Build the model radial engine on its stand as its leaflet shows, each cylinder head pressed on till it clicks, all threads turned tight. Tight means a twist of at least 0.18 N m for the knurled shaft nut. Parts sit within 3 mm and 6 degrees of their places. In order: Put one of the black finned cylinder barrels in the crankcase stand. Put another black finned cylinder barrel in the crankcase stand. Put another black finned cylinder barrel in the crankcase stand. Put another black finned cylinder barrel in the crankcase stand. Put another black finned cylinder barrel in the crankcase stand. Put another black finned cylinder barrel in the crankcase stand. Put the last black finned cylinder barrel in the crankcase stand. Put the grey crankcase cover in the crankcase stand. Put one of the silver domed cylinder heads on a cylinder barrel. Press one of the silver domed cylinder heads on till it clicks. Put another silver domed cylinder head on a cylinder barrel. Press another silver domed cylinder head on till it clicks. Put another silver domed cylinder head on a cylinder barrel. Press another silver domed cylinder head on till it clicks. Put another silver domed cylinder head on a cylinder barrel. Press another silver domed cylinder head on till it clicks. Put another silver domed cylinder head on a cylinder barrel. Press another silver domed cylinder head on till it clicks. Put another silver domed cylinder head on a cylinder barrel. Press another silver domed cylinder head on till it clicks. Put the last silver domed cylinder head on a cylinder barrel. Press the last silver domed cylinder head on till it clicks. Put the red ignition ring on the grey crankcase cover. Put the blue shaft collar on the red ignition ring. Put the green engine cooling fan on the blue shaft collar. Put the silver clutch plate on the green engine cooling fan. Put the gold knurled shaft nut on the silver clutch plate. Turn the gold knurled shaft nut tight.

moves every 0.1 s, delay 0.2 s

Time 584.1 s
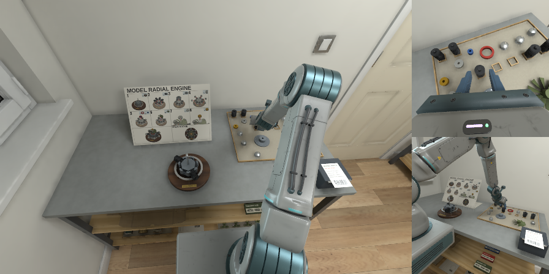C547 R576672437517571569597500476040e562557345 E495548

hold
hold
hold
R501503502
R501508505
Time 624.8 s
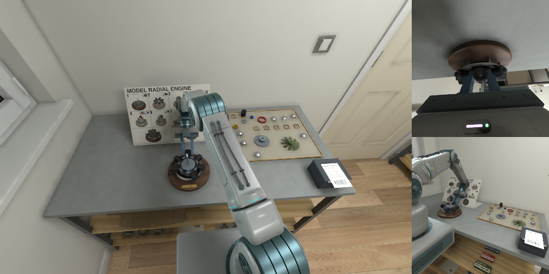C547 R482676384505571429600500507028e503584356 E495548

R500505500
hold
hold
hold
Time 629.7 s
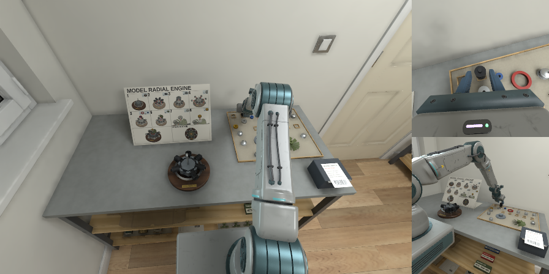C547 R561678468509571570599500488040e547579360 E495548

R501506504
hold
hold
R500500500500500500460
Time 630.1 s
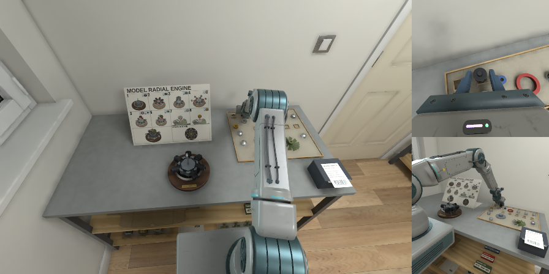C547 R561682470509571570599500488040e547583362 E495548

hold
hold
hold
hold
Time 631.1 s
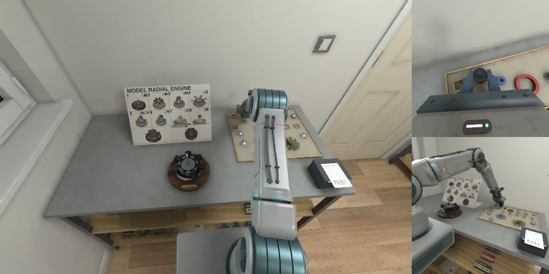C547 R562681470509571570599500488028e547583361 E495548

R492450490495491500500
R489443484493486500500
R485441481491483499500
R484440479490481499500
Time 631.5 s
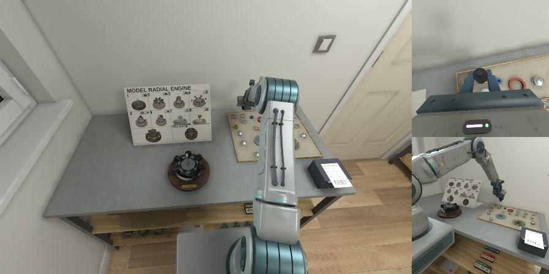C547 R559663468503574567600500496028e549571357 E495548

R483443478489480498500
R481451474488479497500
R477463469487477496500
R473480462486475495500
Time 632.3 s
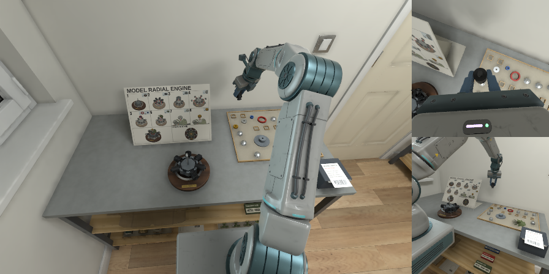C547 R540632441479593529580499560028e555548340 E495548

R470502454489470487500
R471501454490470486500
R471501454492471485500
R472501455493471485500
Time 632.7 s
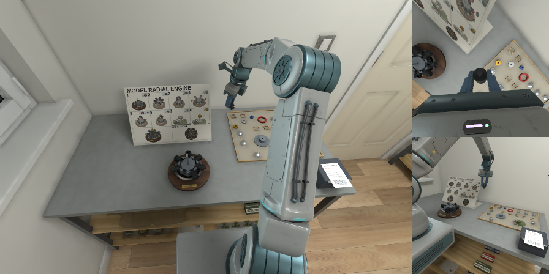C547 R529632425486598510553499585028e550544337 E495548

R472501456495471484500
R473500458497471484500
R472499458498471484500
R472499459500471484500
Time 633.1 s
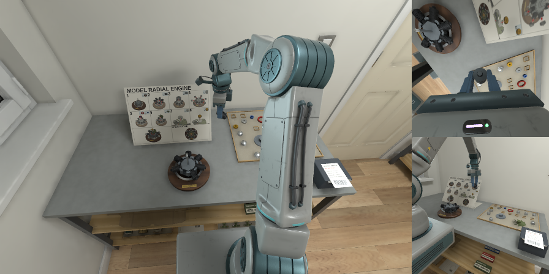C547 R517633406506600500514499599028e540537331 E495548

R472499460502472484500
R472498461504472484500
R471498462505471485500
R471499463507471486500
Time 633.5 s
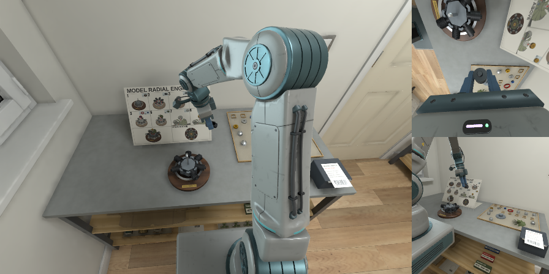C547 R504632388529595510468499595028e528529319 E495548

R470498463508472487500
R469498463510472488500
R469500465510473489500
R473508471509476491500
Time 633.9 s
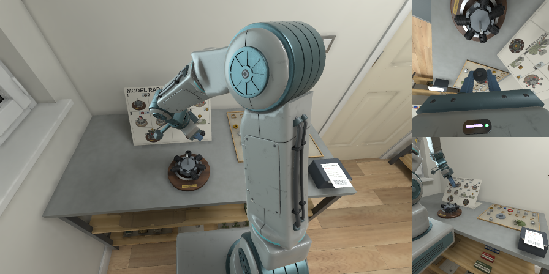C547 R493632374537587531437500577028e523525310 E495548

R479516478508481494500
R486527485506487496500
R491534491504492498500
R493539494502494499500
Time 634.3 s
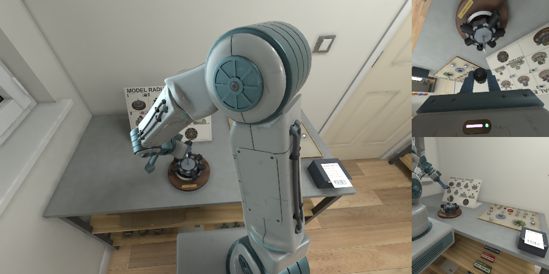C547 R482637362533577555415500552028e515525305 E495548

R494540495502494499500
R493539494503494499500
R493539494503494499500
R494537494503494499500
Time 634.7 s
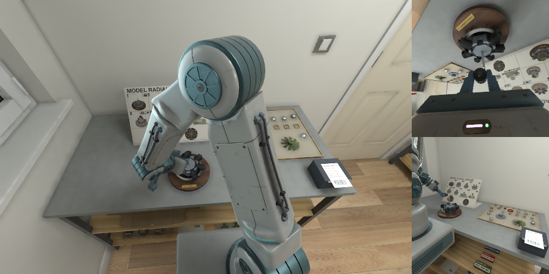C547 R480654360530574560411500545028e504533314 E495548

R495535495503494499500
R496527496502496500500
R497517497501497500500
R499508498
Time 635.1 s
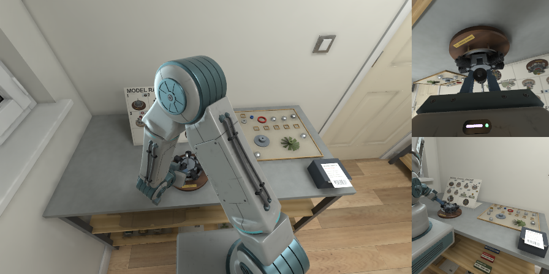C547 R478667358527571565408500538028e496541321 E495548

hold
hold
R500499500
hold
hold
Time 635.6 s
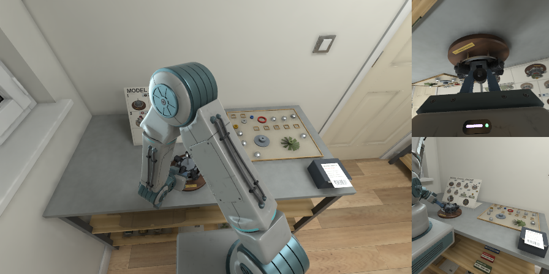C547 R477670357526571566407500537028e492545323 E495548

hold
R500501500
R500502499
R501504499
R501505499499501500500
R501506499
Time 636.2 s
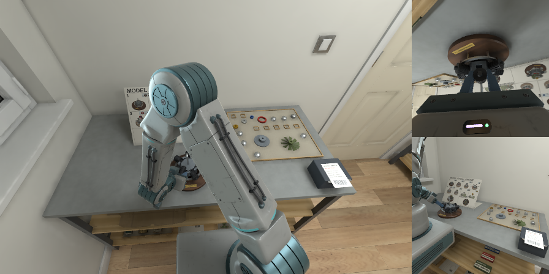C547 R477670357526571566407500537028e492545323 E495548

R501506500
R501506500
R500506500
R500506499
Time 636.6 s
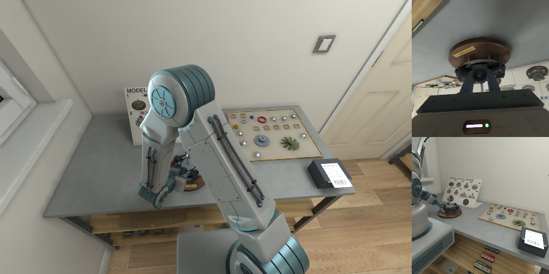C547 R478673357526572565407500538028e491547325 E495548

R500506500
R500506500
R500506500500500501500
R500505500
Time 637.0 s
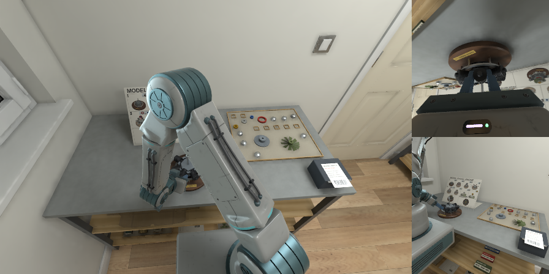C547 R478675356526571565407500537028e489549326 E495548

R500505500
R500503500
hold
hold
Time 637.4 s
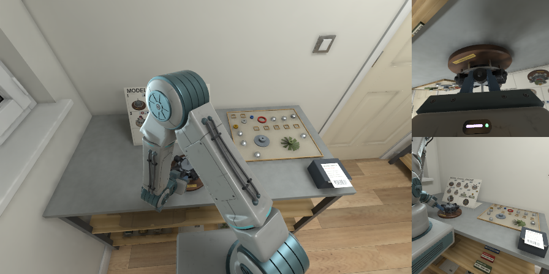C547 R478678356526572565407499537028e488551327 E495548

R500500500500500500510
R500500500500500500509
hold
hold
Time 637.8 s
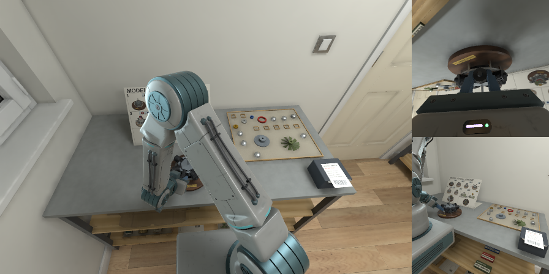C547 R478678356526572565407499537038e488551327 E495548

R500498500
R500495499
R500488497
R503477497499503500500
R508465499498506500507
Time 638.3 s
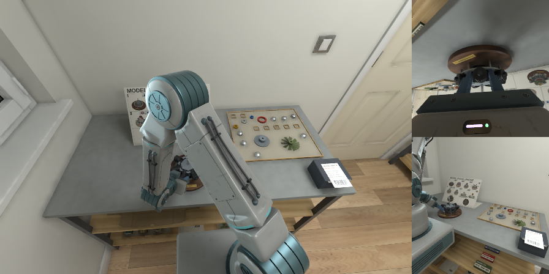C547 R478677356526572565407499537037e489550326 E495548

R517456505496512502500
R526453511494518503505
R534456516493522504500
R540464520493525505500
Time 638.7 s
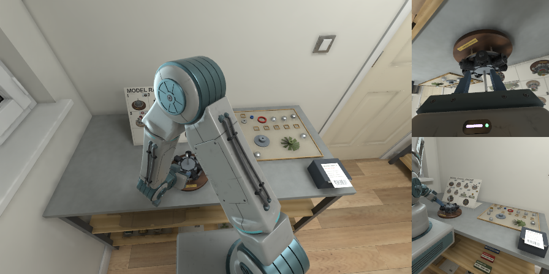C547 R481664356530574560411500545044e498539320 E495548

R546477524493527506500
R550490527493529507500
R552498529493530508500
R553501529494530509500e531504518
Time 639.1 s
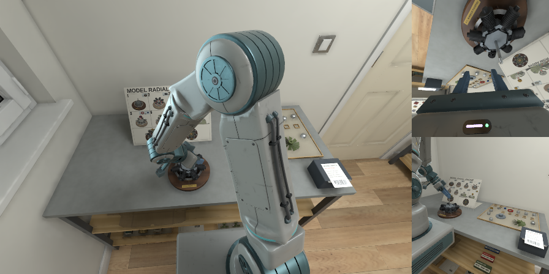C547 R499649366543583537435499576049e518529314 E495548

R553501530496530510500
R553501530497531510500
R551501531498531511500
R551501531499530511500
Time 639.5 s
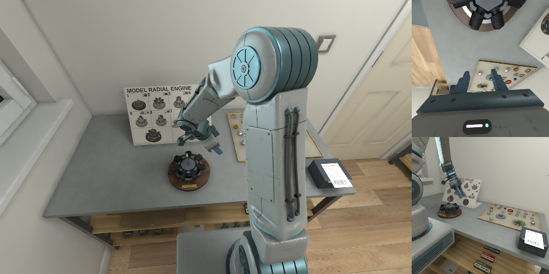C547 R517649376542589515468500595049e527530320 E495548

R551501532500530511500
R550501532502530511500
R549501534503530510500
R550500534504530510500
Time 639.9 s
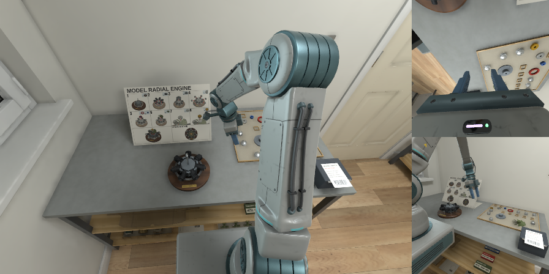C547 R539649389530595496512500599049e540534327 E495548

R550500535505530510500
R548502533506529509500
R542508529506525507500
R533516524505520505500
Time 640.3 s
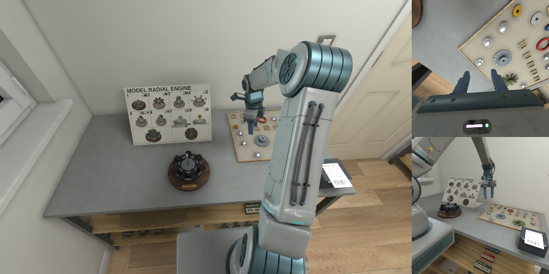C547 R559649403513599492552500585049e553542334 E495548

R522526517504514504500
R515533512503510502500
R511537508502507501500
R509538508502506501500
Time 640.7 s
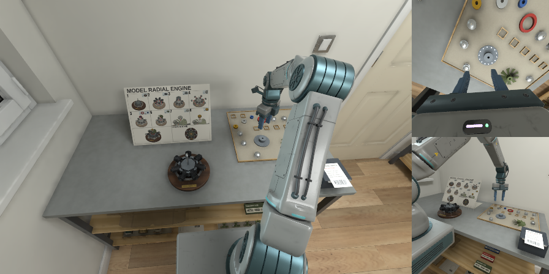C547 R574656413503600496575500566049e562551340 E495548

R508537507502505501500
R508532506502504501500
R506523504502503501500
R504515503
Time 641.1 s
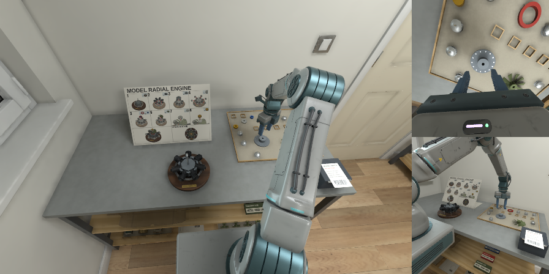C547 R578673417501600498582500558049e566562347 E495548

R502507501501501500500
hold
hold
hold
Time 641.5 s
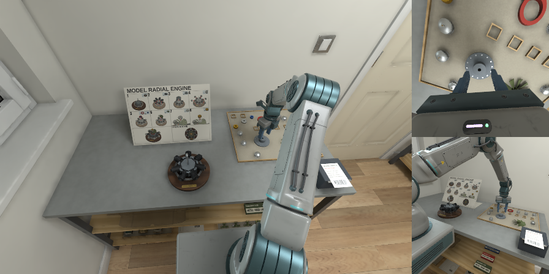C547 R580678418500600500583500556049e567565349 E495548

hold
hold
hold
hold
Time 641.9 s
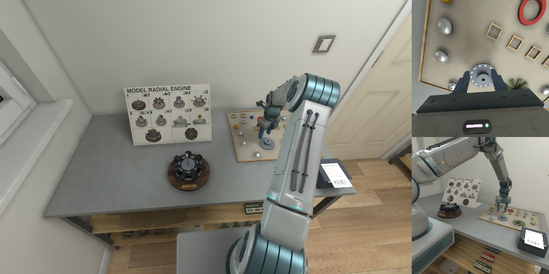C547 R580678418500600500583500556049e567565349 E495548

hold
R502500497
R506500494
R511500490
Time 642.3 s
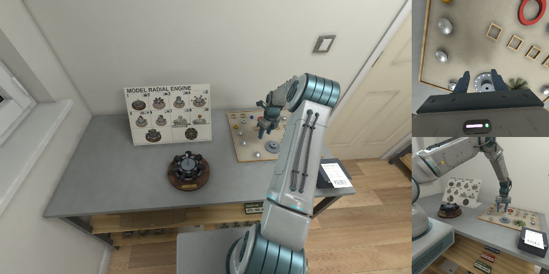C547 R580678418500600500583500556049e567565349 E495548

R516500486
R518500484e514495490
R518500484
R513501488
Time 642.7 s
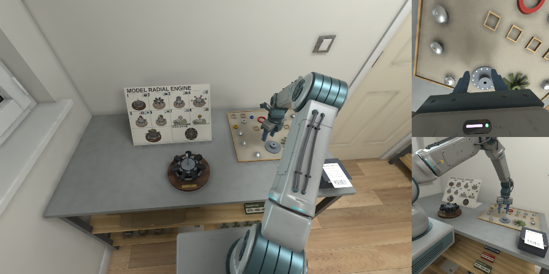C547 R586678412500600500583500556049e571562345 E495548

R508500492
R504500496
hold
hold
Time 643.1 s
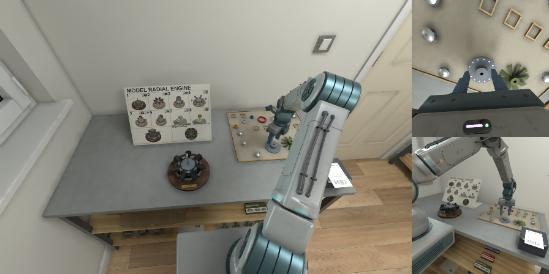C547 R589678409500600500583500556049e574561343 E495548

hold
hold
R501504499
R503509498
R504516497
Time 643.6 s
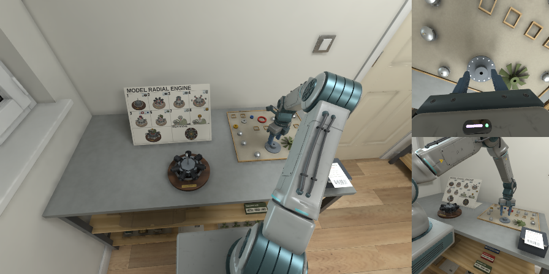C547 R590679408500600500583500556049e574561343 E495548

R504520497
R502518498
R501511499
hold
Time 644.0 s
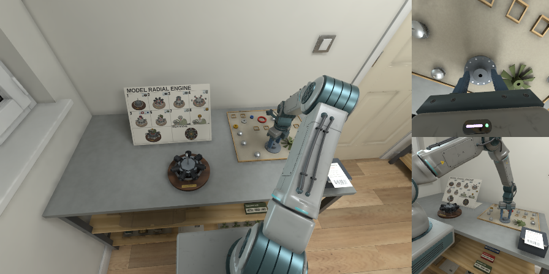C547 R591685407500600500583500556049e575564344 E495548

R500501500
R500500500500500500479
hold
hold
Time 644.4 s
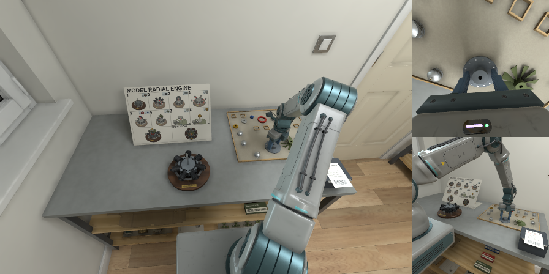C547 R591687407500600500583500556047e576566345 E495548

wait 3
R500497500500500500490
R499494500
R496487499500501500500
R491481497
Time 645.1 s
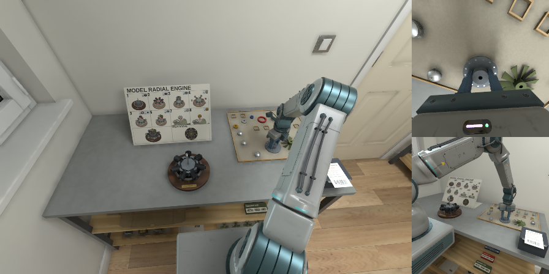C547 R591687407500600500583500556034e576566345 E495548

R479477492500503500500
R466477487499505500500
R454479484499506500500
R447481482500506500500
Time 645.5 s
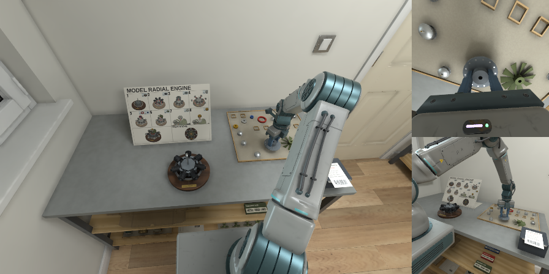C547 R585679405500600500585500553034e570557342 E495548

R445482481500506500500
R445482480500506501500
R445482481500506501500
R446482481500506500500
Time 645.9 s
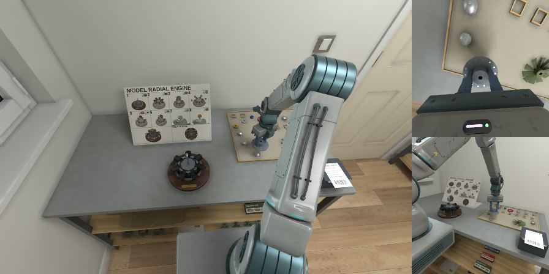C547 R567672399501600500589499546034e560548338 E495548

R445481481499506500500
R445482480499506500500
R446482480500506501500
R446482481500506501500
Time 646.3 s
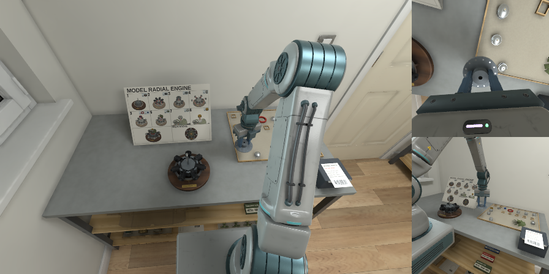C547 R544664391500600500592500538034e546539332 E495548

R445481481500506500500
R445482481500506500500
R445481481500506500500
R446482481500507501500
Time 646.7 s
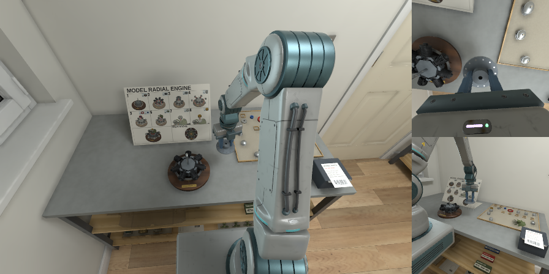C547 R522656384500600500595500530034e534532324 E495548

R448485482500506501500
R451490482499505500500
R458497486500505500500
R465504489500504500500
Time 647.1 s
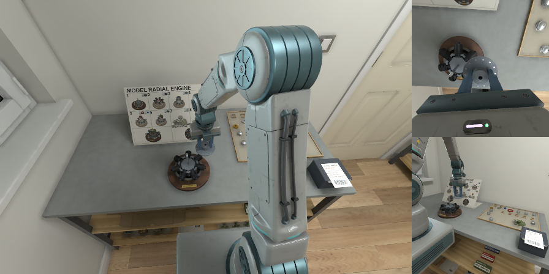C547 R499649376500600500598500521034e525529317 E495548

R476507492
R486506495500501501500
R494503498500501501500
hold
